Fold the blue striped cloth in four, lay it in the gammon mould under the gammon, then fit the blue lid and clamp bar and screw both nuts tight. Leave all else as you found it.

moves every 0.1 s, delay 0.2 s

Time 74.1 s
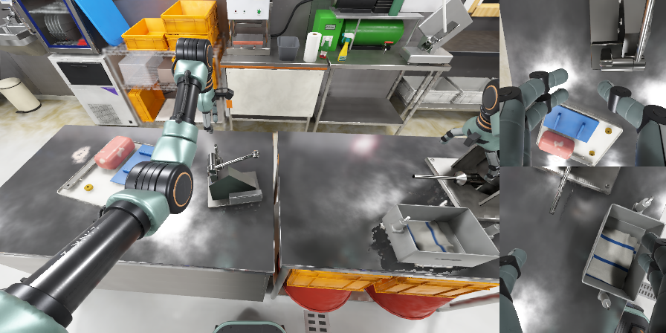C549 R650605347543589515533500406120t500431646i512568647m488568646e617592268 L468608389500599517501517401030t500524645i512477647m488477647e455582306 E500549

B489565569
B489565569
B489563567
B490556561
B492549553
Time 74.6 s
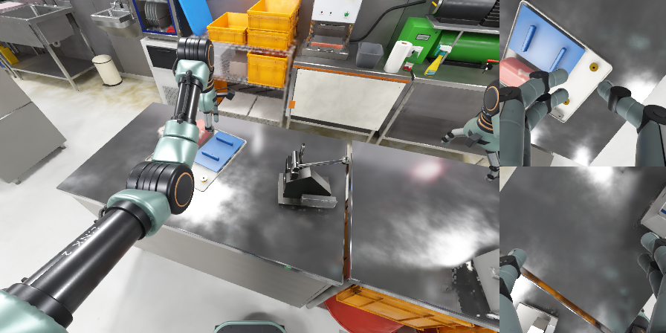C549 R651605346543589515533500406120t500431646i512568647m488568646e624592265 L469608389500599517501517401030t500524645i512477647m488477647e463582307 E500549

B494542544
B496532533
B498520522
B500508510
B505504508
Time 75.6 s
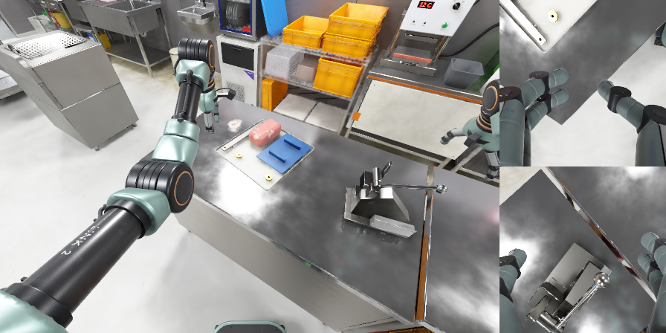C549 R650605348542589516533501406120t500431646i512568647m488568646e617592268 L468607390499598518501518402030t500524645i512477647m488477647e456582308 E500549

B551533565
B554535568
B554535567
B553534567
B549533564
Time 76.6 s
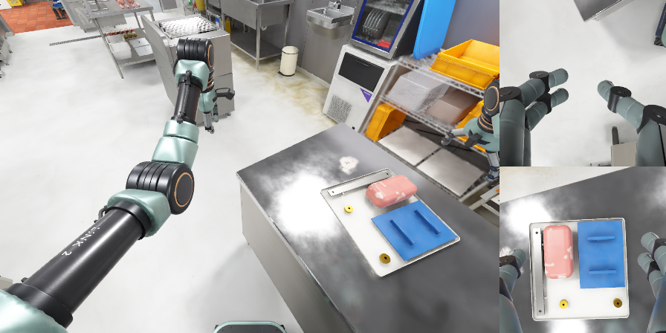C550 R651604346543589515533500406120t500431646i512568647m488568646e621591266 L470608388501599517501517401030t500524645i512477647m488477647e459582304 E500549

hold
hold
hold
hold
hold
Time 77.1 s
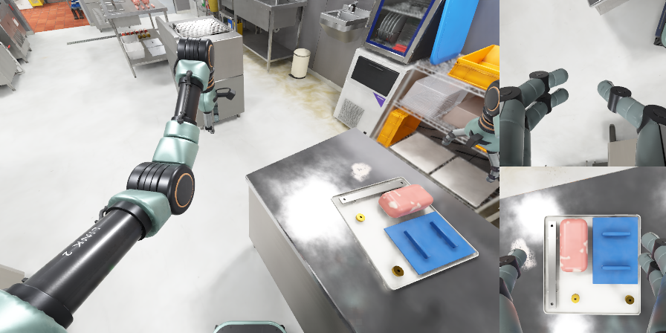C549 R651604346543589515533500406120t500431646i512568647m488568646e619592269 L469607389500598517501517402030t500524645i512477647m488477647e457583307 E500549

hold
hold
hold
hold
R501523502
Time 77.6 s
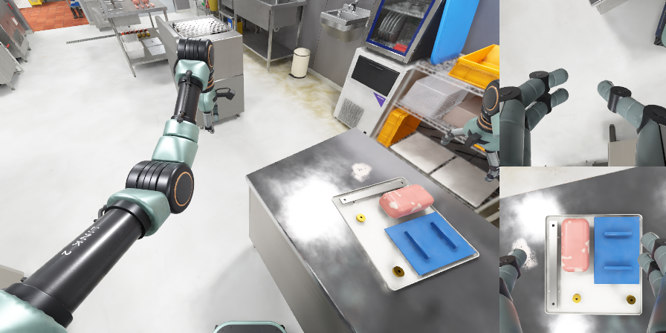C549 R651605347543589515533500406120t500431646i512568647m488568646e619592268 L469608389500599517501517401030t500524645i512477647m488477647e457582306 E500549

R501547508
R502558510500501500500
R503556509
R503557507
R503556506
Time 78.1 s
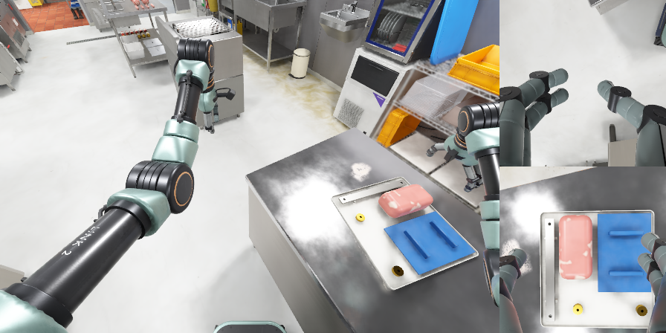C549 R652624350543589515532500405120t500431646i512568647m488568646e616598267 L469608389500599517501517401030t500524645i512477647m488477647e457582306 E500549

R502556507
R502552507500501500500
R500532505
R499509502
R499499499
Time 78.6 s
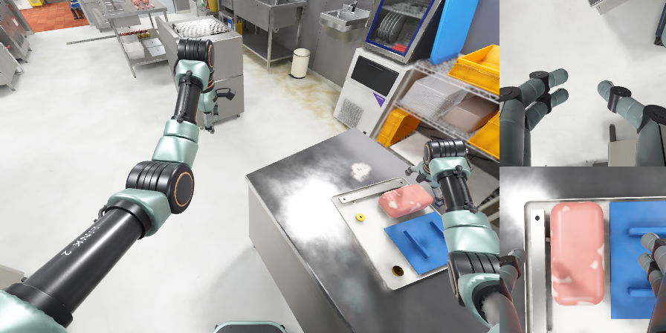C549 R654654354542590513531499405120t500431646i512568647m488568646e606606270 L469608389500599517501517401030t500524645i512477647m488477647e457582307 E500549

hold
hold
hold
R499498500
R498497501
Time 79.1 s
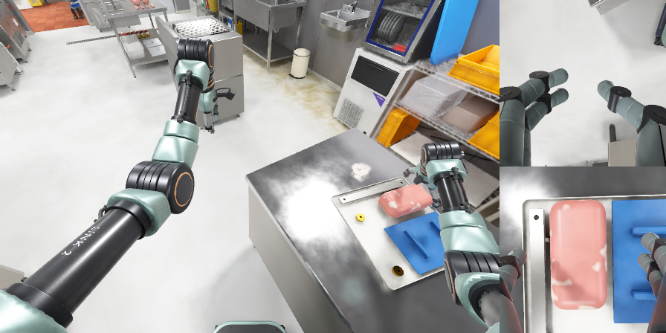C549 R654655355543589514531500405120t500431646i512568647m488568646e605606270 L469608389500599517501517401030t500524645i512477647m488477647e457582307 E500549

hold
hold
hold
R497516499500501500500
R495532501500502500500
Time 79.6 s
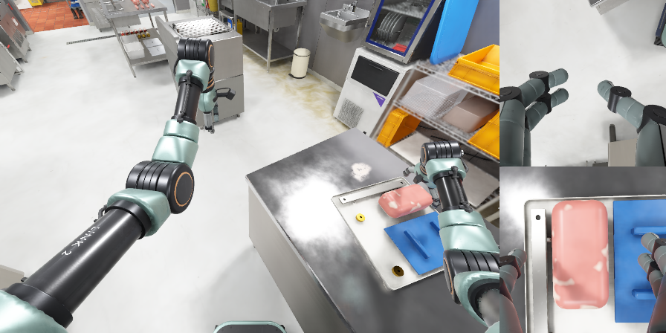C549 R654654355543589514531500405120t500431646i512568647m488568646e605606270 L469608389500599517501517401030t500524645i512477647m488477647e457582306 E500549

R495532501
R497521500
R499518498
R499517498
R499516498
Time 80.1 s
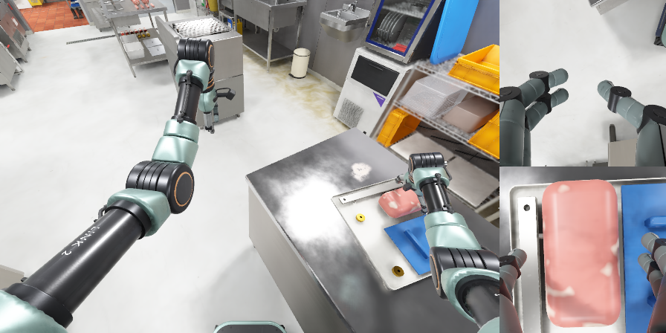C549 R653668356543589513530500405120t500431646i512568647m488568646e601608272 L469608389500599517501517401030t500524645i512477647m488477647e457582306 E500549

R499515499t500505500i500496500m500495500
R499509499i500495500
Rt500505500m500495500
R499499498i500496500m500495500
Rt500502500i500496500m500495500
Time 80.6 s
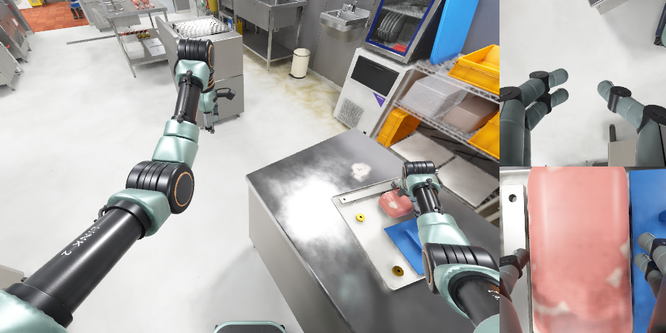C549 R653676356543589513530500405111t500435646i512563647m488563647e599608275 L469608389500599517501517401030t500524645i512477647m488477647e457582306 E500549

Rt500502500i500496500m500495500
Rt500503500i500496500m500495500
Rt500503500i500496500m500495500
Rt500503500i500495500m500495500
Rt500503500i500495500m500495500
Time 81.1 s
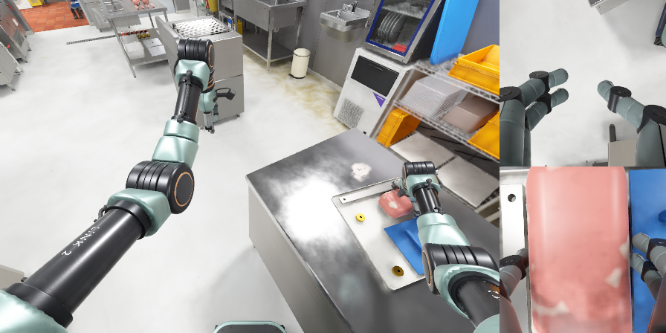C549 R653676356543589513530500405099t500440646i512557647m488555647e599608275 L469608389500599517501517401030t500524645i512477647m488477647e457582306 E500549

Rt500503500i500495500m500495500
Rt500504500i500495500m500495500
Rt500499500i500495500m500499500
Ri500499500
Rt500510500i500494500m500493500
Rt500521500i500487500m500486500
Rt500528499i500481500m500480500
Rm500480499
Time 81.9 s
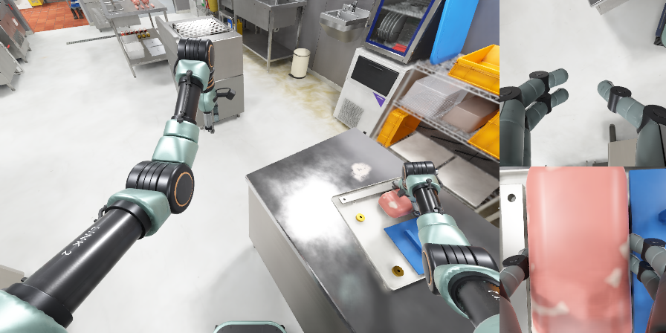C549 R653676356543589513530500405092t500442646i512551647m488551646e599608275 L469608389500599517501517401030t500524645i512477647m488477647e457582306 E500549

R499496498t500526498i500479498m500478498
R499488498
R499477498t500525498i500481498
R501461500502500499500
R501447501502502499500
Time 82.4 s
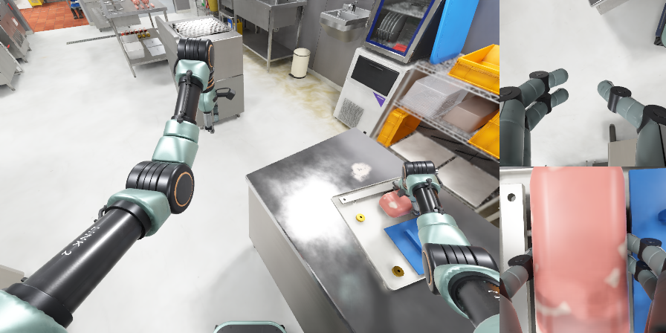C549 R653676355543590512530499404082t500448646i512547647m488547647e598608274 L469608389500599517501517401030t500524645i512477647m488477647e457582306 E500549

R508437501504507500500
R514433503507511501500
R520430504508514500500
R519433505508514501500
R520432505508514501500
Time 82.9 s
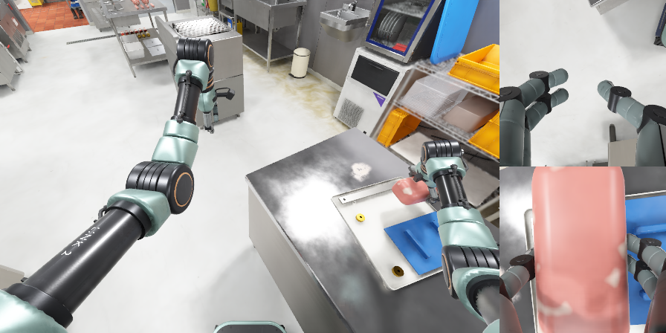C549 R657651356544589514521505402081t500449646i512547647m488547647e606604272 L469608389500599517501517401030t500524645i512477647m488477647e457582306 E500549

R518436503508513501500
R509458500505508500500
R501482498
hold
hold
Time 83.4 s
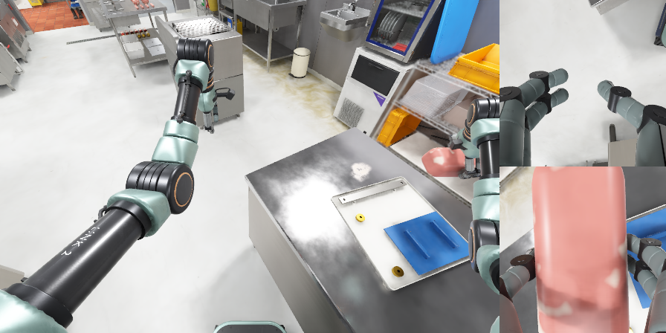C549 R667622359545588515498517402081t500449646i512547647m488547647e611592278 L469608389500599517501517401030t500524645i512477647m488477647e457582306 E500549

R497494498
hold
B497499496
B489495483
B476489466
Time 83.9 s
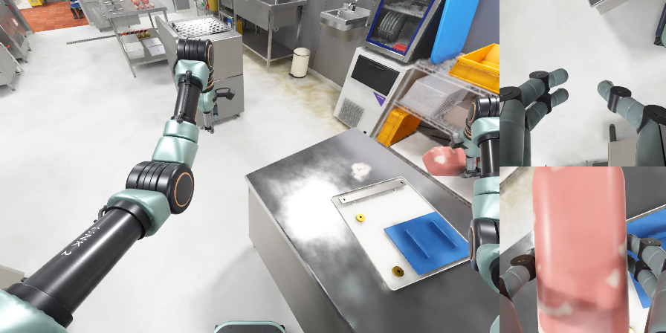C549 R667623359545588515498517401080t500449646i512547647m488547647e611592277 L469608389500599517501517401030t500524645i512477647m488477647e457582305 E500549

B465484450
B457481439
B454480434
B455482437
B461484444
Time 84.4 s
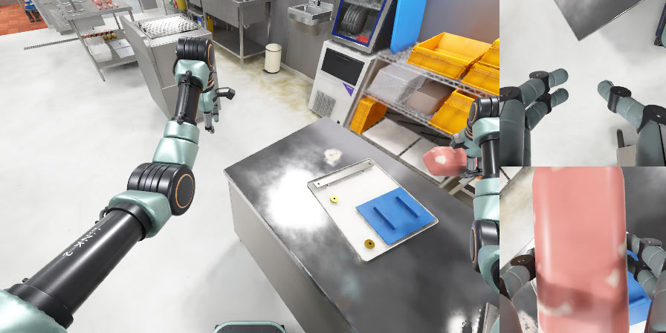C550 R667622358546588514498517401080t500449646i512547647m488547647e612592275 L469608387500599517501517401030t500524645i512477647m488477647e458583303 E500549

B472488459
B484493475
B495497490
B498494490
B495485479
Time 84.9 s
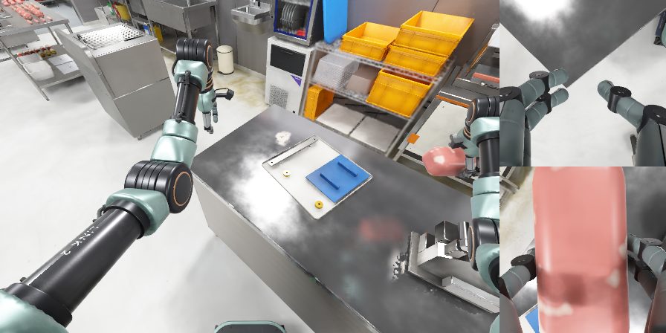C549 R666622360545588515498518402080t500450646i512547647m488547647e609592281 L467607390500598517501517402030t500524645i512477647m488477647e455582309 E500549

B490476466
B486467455
B482460444
B479455436
B477452430
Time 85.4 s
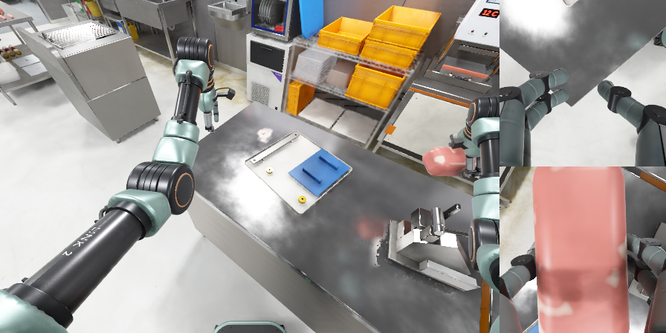C550 R667622358546588514499517401080t500450646i512547647m488547647e613592276 L470608388501599517501517401030t500524645i512477647m488477647e459583304 E500549

B476449426
B474446421
B474446421
B475447423
B476449425
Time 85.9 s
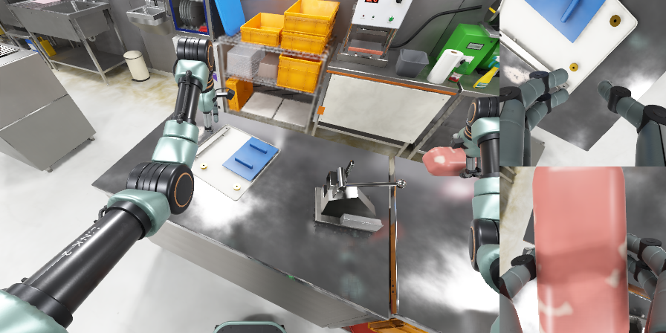C550 R667622358546588514499517401080t500450646i512547647m488547647e612592277 L469608388500599517501517401030t500524645i512477647m488477647e457582304 E500549

R495493497 B478453431
B480457437
B483463446
B487471458
B491479469
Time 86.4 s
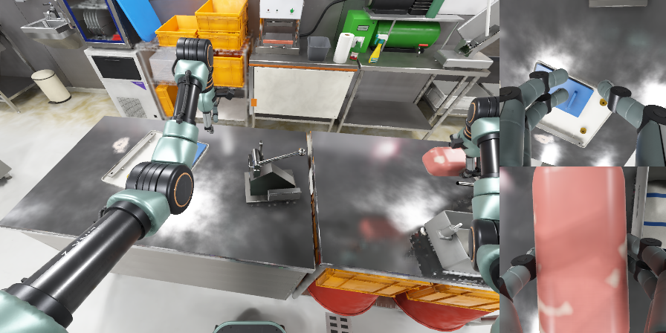C549 R666623359545588515498517401080t500450646i512547647m488547647e610592278 L468608388500599517501517401030t500524645i512477647m488477647e455583306 E500549

B495487481
hold
hold
hold
hold
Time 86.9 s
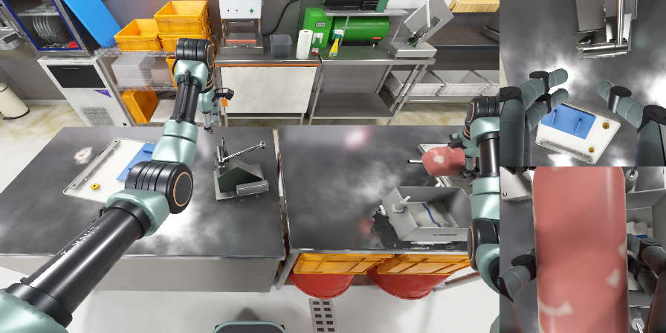C549 R666623359545588515499517402080t500450646i512547647m488547647e609592279 L467608389500599517501517401030t500524645i512477647m488477647e454582307 E500549

hold
hold
hold
hold
hold
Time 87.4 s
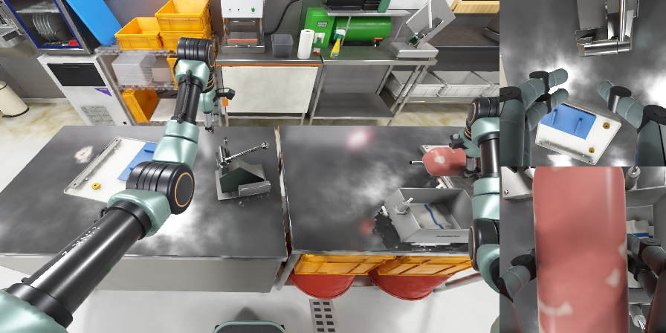C549 R667623359545588515498517401080t500450646i512547647m488547647e611592278 L469608388500599517501517401030t500524645i512477647m488477647e457582306 E500549

hold
R496511477496500500500
R497528457491501500500
R499537447488501499500
R499532451489501499500
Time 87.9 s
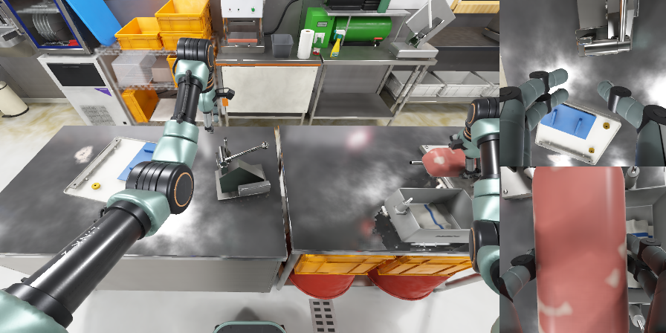C549 R666627353545589511498513401080t500450646i512547647m488547647e614595271 L469608388500599517501517401030t500524645i512477647m488477647e457582305 E500549

R497518468493501500500
R496501488
R496494499499500500500
hold
hold
